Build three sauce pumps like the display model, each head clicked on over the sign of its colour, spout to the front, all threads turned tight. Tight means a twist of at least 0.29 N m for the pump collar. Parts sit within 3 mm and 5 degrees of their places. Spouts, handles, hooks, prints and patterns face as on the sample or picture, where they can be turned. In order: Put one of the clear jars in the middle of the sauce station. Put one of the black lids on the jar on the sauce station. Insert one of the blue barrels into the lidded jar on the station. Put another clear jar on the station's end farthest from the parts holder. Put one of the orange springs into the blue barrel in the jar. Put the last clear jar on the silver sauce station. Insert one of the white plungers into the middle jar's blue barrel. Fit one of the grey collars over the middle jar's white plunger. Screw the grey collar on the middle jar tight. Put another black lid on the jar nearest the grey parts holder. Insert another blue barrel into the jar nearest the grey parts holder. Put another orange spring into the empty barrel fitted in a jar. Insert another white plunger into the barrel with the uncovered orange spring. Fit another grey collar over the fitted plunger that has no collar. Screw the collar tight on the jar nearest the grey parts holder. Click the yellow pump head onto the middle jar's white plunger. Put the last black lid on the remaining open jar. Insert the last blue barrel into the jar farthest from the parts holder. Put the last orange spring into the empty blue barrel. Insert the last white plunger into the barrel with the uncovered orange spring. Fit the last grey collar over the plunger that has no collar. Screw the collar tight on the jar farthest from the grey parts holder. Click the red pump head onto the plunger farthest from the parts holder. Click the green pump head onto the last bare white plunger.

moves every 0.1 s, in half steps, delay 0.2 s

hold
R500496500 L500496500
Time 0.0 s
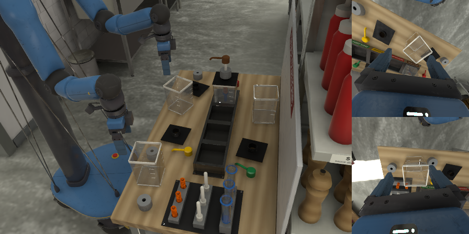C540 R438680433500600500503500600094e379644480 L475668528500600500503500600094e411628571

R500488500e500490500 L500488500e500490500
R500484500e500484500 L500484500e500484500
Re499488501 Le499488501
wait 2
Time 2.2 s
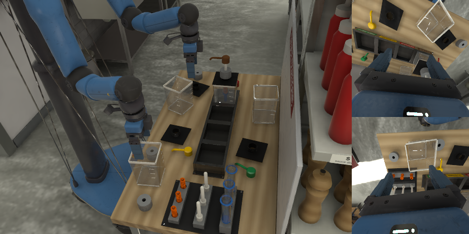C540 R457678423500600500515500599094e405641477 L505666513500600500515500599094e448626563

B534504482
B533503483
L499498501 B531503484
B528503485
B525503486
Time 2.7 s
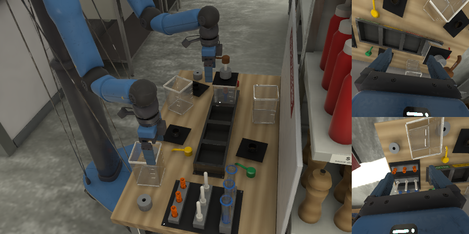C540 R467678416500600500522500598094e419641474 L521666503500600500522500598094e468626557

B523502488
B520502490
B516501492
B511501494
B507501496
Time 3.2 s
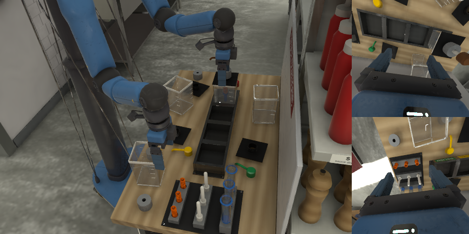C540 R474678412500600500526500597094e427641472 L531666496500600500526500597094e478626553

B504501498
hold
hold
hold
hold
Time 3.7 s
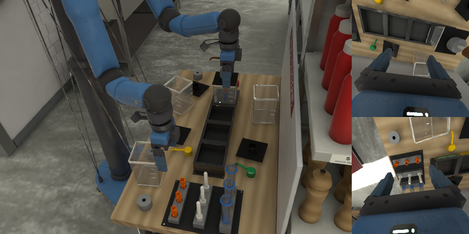C540 R475678410500600500527500596094e429641471 L534665494500600500527500596094e482626551

hold
hold
hold
hold
hold
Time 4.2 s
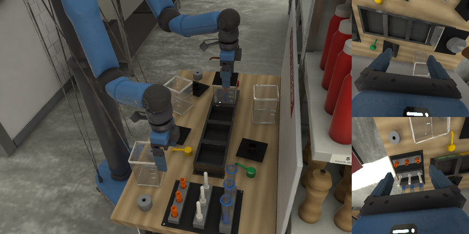C540 R475678410500600500527500596094e429641471 L534666493500600500527500596094e482626551

hold
hold
hold
L499498501
hold
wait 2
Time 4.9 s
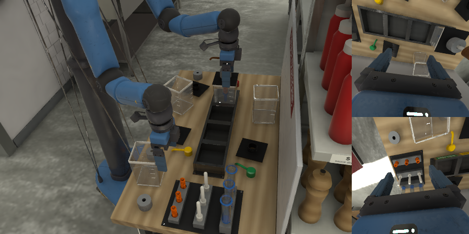C540 R475678410500600500527500596094e429641471 L534665494500600500527500596094e482626551

R488504505 L490500506500504500500
R475508511500498500460 L478504514499508499460
R453516523500494503460 L460516527499514496460
R434520535501492504460 L445528544497520494460
R420526545502492509500 L436536563497526494500
R415528546502492511460 L433538578497530494500
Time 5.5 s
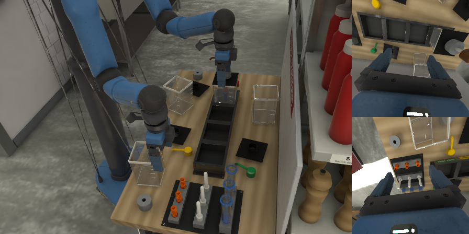C540 R470680413499600500525500597094e426643475 L529667497501600500533500594094e478630555

R431534537501494510460 L437532588497532494475
R455538524500496506464 L441524593497532494500
R477534510 L446520599497532497500
R494524500 L453520601497532497500
R501512499501500501500 L460526603499532499500
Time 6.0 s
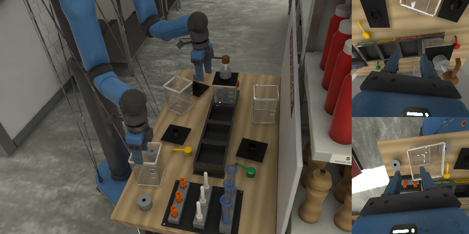C540 R450690423492600501519500598036e415644491 L510676521507600494561500579054e453643584

L467534604501532501500
L479546602504532502500
R499500501 L490560597505530503500
L501574591508526503500
L508584581510524505500
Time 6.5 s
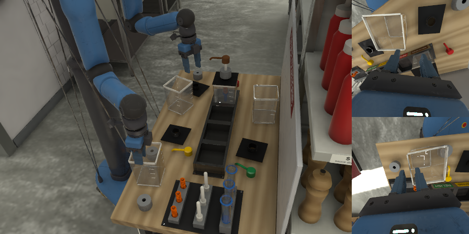C540 R450692423491600502519500598027e415644490 L502684547505600492581500559054e436643599

L512592567510520505500
L514594552508514503500
L511584533506508500500
L508568517504504499500
L504546507
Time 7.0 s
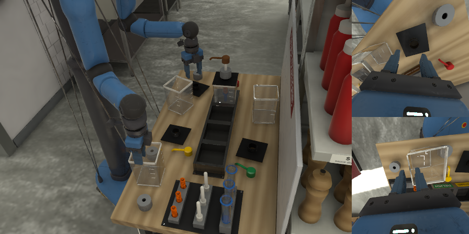C540 R450692423491600502519500598027e415644491 L503710569499600499591501541054e430642598

L501526501
L501512499
hold
hold
hold
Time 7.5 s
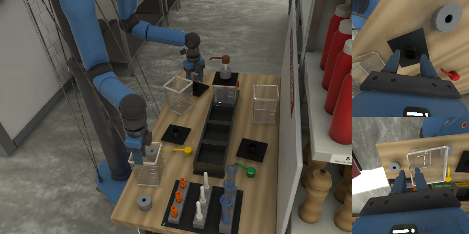C540 R450692423491600502519500598027e415644491 L504719570500600500592500540054e431643598

R501512499
R500528497
R499546499
R500556500
R500546500
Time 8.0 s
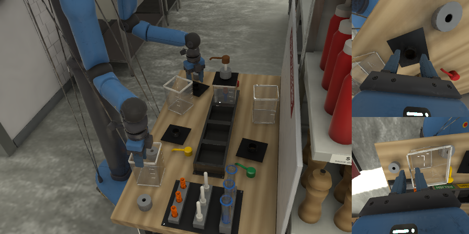C540 R450698423491600502519500598027e415644491 L504719570500600500592500540054e431643598

R500528500499498499500
R500512500
hold
R500500500
R500500500500500500473
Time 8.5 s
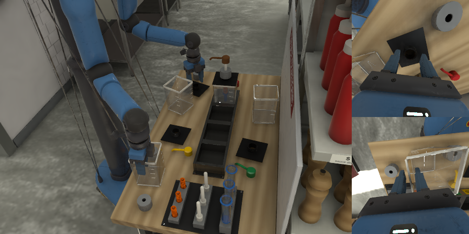C540 R450705423492600501518500598027e415644491 L504719570500600500592500540054e431643598

hold
R500500500
hold
hold
hold
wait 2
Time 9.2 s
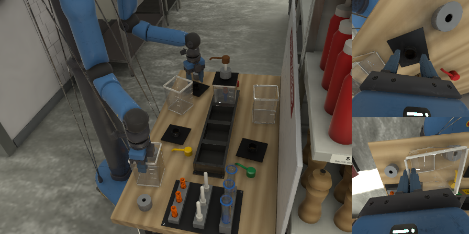C540 R450705423492600502518500598007e415644491 L504719570500600500592500540054e431643598

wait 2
R500490500
R500478500
R508466500
R518456502
R542444511503500500500
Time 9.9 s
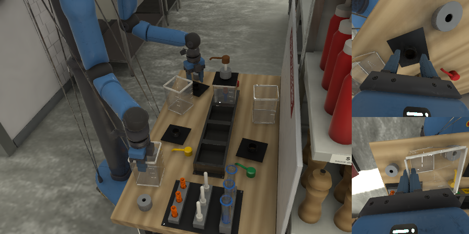C540 R450702423492600501518500598007e415644491 L504719570500600500592500540054e431643598

R564440523503502500500
R584448540503504500500
R597462555504506499500
R603474564503508497500
R602486570503510497500
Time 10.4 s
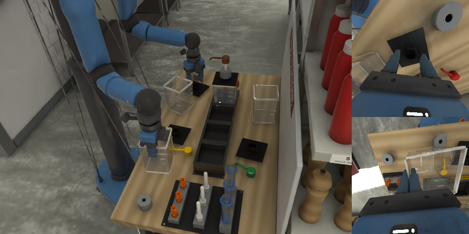C540 R467689430491600503520499598007e419644485 L504719570500600500592500540054e431643598

R602492572501508499500
R601496574503506500500
R601496574501506499500
R598498574501504499500
R591502569
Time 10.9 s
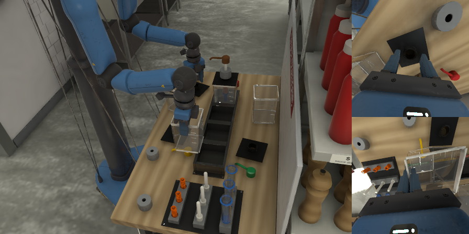C540 R492686447492600504526498596007e428643482 L504719570500600500592500540054e431643598

R580504563
R561512547
R541522533 L497500500
R520524517
R505520503
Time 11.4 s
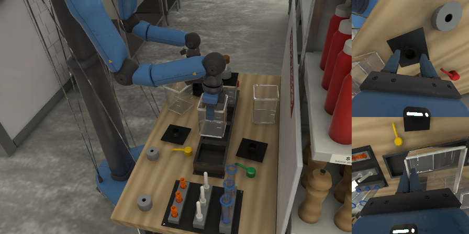C540 R514687464492600504528498596007e443640482 L504719570500600500592500540054e431643598

R500512500
hold
R500498500
hold
hold
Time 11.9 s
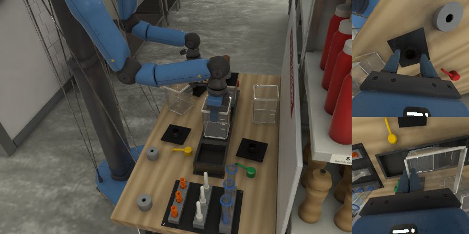C540 R517692466492600504528498596007e444639482 L504719570500600500592500540054e431643598

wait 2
R497506500501498499500 L501506499
R496514501502498496500 L501514499
R497522503 L501524499
R501526501 L500530500
R500536500 L500524500
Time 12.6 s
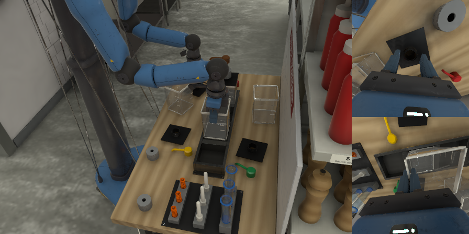C540 R517695466494600505527497596007e443640482 L504723570500600500592500540054e432643597

R500542500 L500512500500500500470
R500534500 L500506500
R500520500
R500508500
R499502501
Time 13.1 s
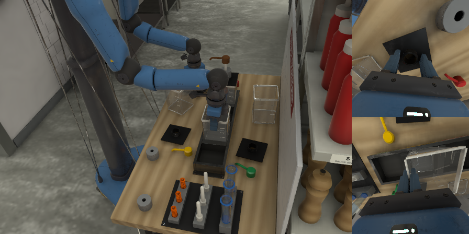C540 R517704466494600505527497596007e443640482 L504727570500600500592500540045e433643597

R499500501
hold
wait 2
R500500500500500500512 L500488500
L500476500
L504464496
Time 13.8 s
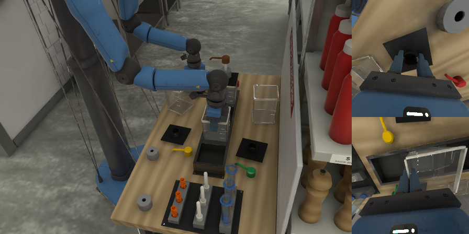C540 R517704466493600505527497596007e443640482 L504727570500600500592500540037e433643597

L509450492500498500500
L515426484500496500500
R500498500 L517408477500494500500
R500486500 L516396470500492500500
R500472500 L511392461500490503500
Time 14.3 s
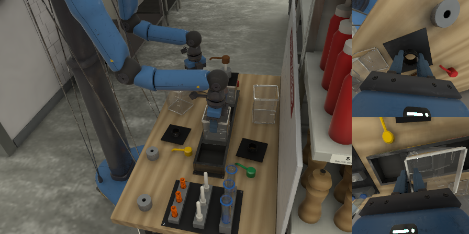C540 R517704467493600505527497596019e443640482 L507711567501600500591500542037e433643597

R500454500 L501398451500488503500
R499444499 L491412439500486500500
R499452499 L481438418500486500500
R499464496499502499500 L475464399499486501500
R502466482497508497500 L481484388499486501500
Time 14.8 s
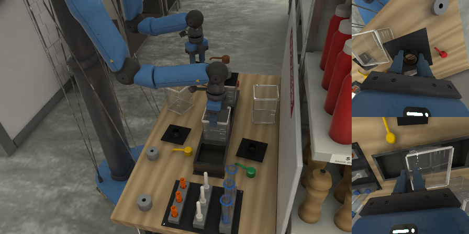C540 R517695466494600505527497596019e443640482 L508686556501600500586499550037e440644596

R503460465496514493522 L493496381499486501500
R506452444494522487500 L508500377499488501500
R506446422491530484500 L520500378500490500500
R505452407488536481500 L528498378500492500500
R503468398486540481500 L534498382497492500500
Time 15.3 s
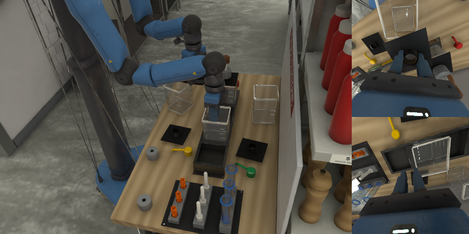C540 R518682457502600501540498592028e442640480 L505682522500600501579500562037e457642579

R500488392484542482500 L538500383497492500500
R501502390485544484500 L540502386499492499500
R502508388484544485500 L540502397499494499500
R503508390484544488500 L536506414499494501500
R505506391484546491500 L529512436
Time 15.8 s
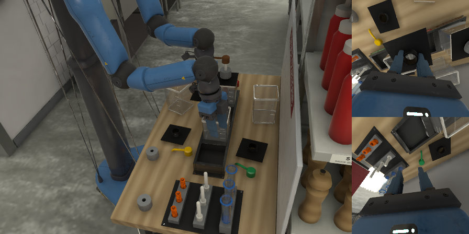C540 R518677427516597484572499569041e442639474 L515682491500600501574499567037e471631554

R506502393484544491500 L520518456499498499500
R505502404485540492500 L510520478
R503504419488534495500 L503518495
R503508441490526498500
R505512461493516498500 L499502501
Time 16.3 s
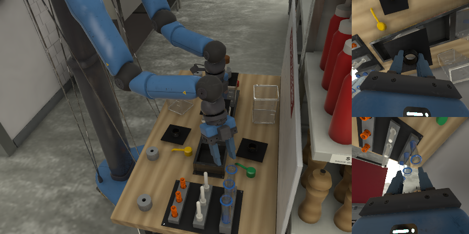C540 R520679398513593464594500535041e448635465 L521686478500600500572500569037e477624545

R504516480496508498500
R499518496
R499510501
hold
hold
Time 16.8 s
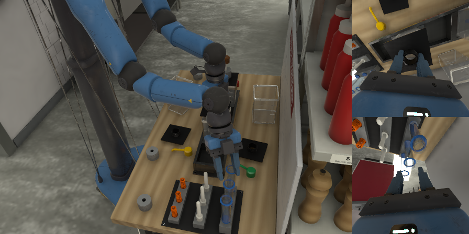C540 R520683391510591459597500524041e450633463 L520687478500600500572500569037e477624545

R500500500
R501502501 L500500500
R501506501 L501506499
R501512504 L503512497
R501522504 L501518499
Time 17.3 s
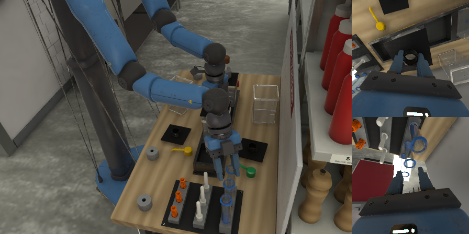C540 R520683391510591459597500524041e450633463 L520687478500600500572500569037e477624545

R501528501 L500520500499498499500
R500522500 L500518500
R500512500 L500514500
hold
R499500501
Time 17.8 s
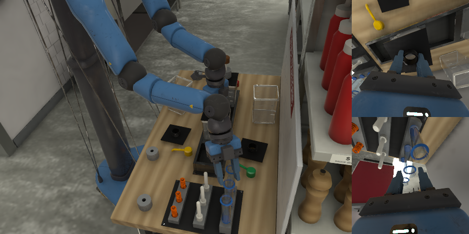C540 R521689391510591459597500524041e451633463 L521692477501600500571500570037e477624544

R499500501500500500472
hold
hold
R500500500
hold
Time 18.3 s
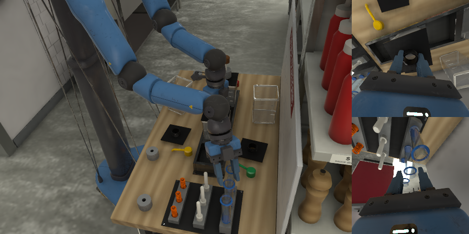C540 R521689392510591459597500524041e450633463 L521692477501600500571500570037e477624544

R500500500
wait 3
R500488500 L500500500500500500512
R500474500
R500456500
R500444500
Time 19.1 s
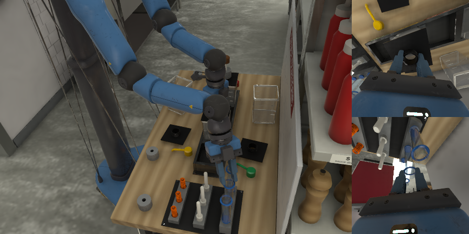C540 R521688392510591459597500524027e450633463 L521692477501600500571500570037e477624544

R500448500
R497458500 L500496500
R489458502499494501500 L500486500
R478450506499488501500 L499474501
R469436517500480500500 L496462504
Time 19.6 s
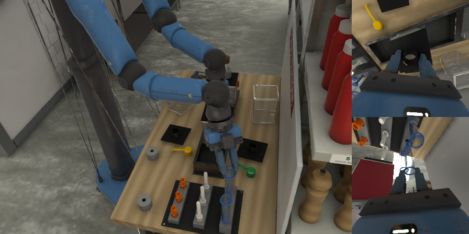C540 R520675392510591459597500525027e450634463 L521692477500600500571500570049e477624544

R466422533500472500500 L494454511500500500477
R471420555500464500500 L482456534
R480430574500460500500 L470464559500498500500
R492446593500460500500 L460476584500496500500
R503462605500460500500 L456486604501494501500
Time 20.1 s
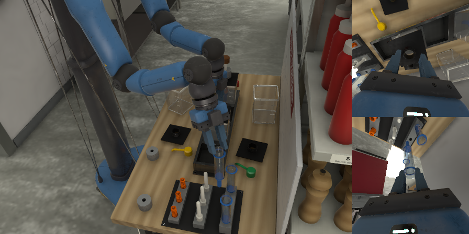C540 R513658399519591462589500545027e444637466 L519682481501600499571500570049e475627548

R511474611501462501500 L455500615503494503500
R516480611501462501500 L457512617504494504500
R519486612500460500500 L457520614505494506500
R519488612501460499500 L457522614505494506500
R519486612503460500500 L453524612507494505500
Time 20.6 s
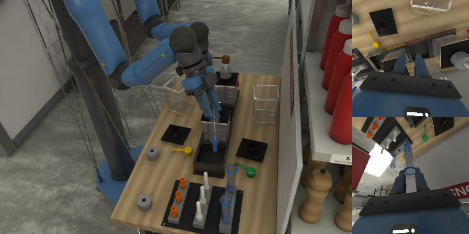C540 R514647430533590472564501577027e438641477 L506680511499600500568500574026e459641575

R518486613501458501500 L451522608507494505500
R516484611500456500500 L458522597504496504500
R514484606500456500500 L463522581503496503500
R510488595501458499500 L471522561503498503500
R509496583503464500500 L481522539
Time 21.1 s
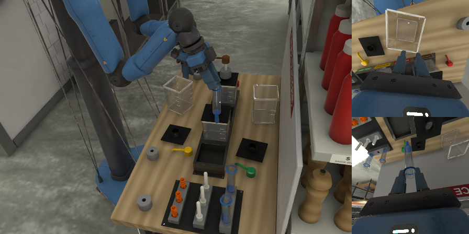C540 R518643457540591486533501594027e436642483 L495686538495600504564500577026e445644593

R508508560501472501500 L490520519
R505518539500480500500 L497518505503498500500
R502522520 L500512500
R501520507 L501504499500500500500
hold
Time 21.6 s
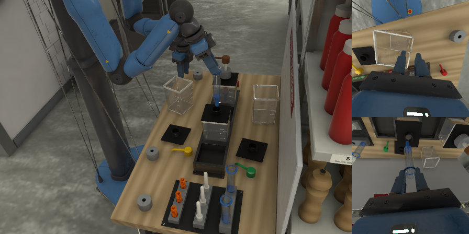C540 R520644477542591499503500600027e435642486 L490692548493600505563500578026e438643600

R500502500
hold
hold
hold
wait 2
R496506501500498500500 L499512499
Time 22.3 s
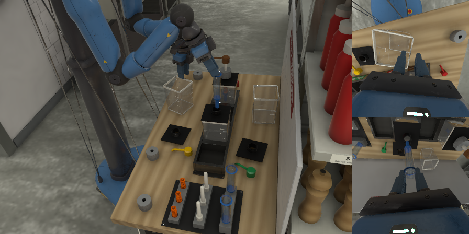C540 R521647478542591499502500600027e433642486 L491692547493600505563500578026e438643600

R491516502 L500528497
R493532501 L500546500
R499544501 L500556500
R500544500 L500546500
R500536500 L500526500500502500474
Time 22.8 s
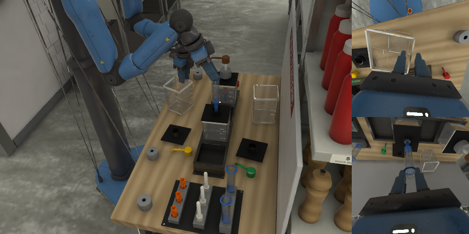C540 R520652478542591499501500600027e430643487 L491700547493600506563500578026e438643600

R500532500 L500512500
R500534500
R497542500 L500500500
R497552500
R500568500
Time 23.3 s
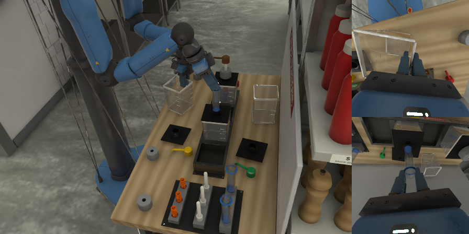C540 R520664478542591499501500600027e423644488 L491705547493600506564500577008e438643600

R500578500
R499572501
R499558501
R500538500
R500522500
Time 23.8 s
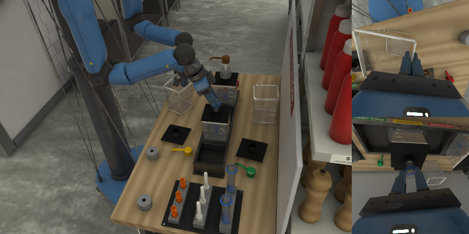C540 R520682478542591499501500600027e418644488 L491705547493600505563500577007e438643600

R500510500
hold
hold
R497502500501500501512 L500488500
L502474496
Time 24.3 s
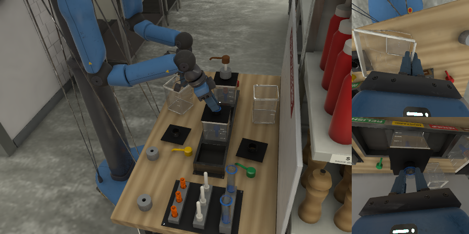C540 R520686478543590499501500600027e416644488 L491705547493600505563500577007e438643600

R500500500 L508460482500508500500
L515450465499518501500
L517450444499534501500
R499498499 L518454427499552501500
R499486499 L513464424497568503500
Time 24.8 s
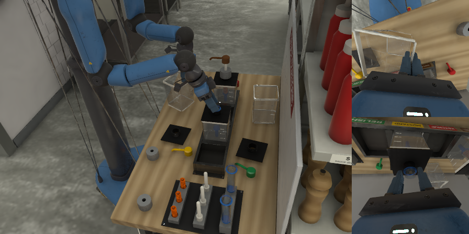C540 R520686478542591500501499600039e417644488 L493696542494600506571500570007e441644597

R499474499 L511476428497576503500
R497462497500502500500 L524484433499576501500
R494456490499504501495 L542488436499572501500
R482468465500512503500 L569488439499560501500
R468486437501520504500 L592490444500546500500
